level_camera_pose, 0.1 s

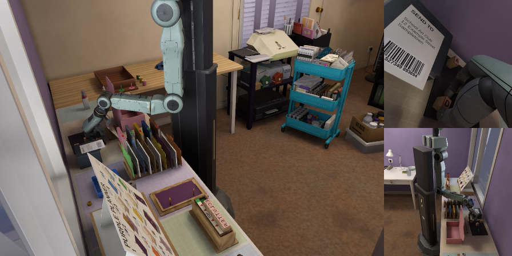R -547 846 1303, 7 95 30, -96 14 -22, 13, tips 19 33 149, 20 79 150, 8 52 89, -14 48 79. Base. Camera 888, -2 52 85, 100 4 0
R363712576507595530404514478013t500500500i500500500m500500500r500500500 B500500500

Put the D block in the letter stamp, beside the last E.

R363712576507595530404514478008t500504500i500495500
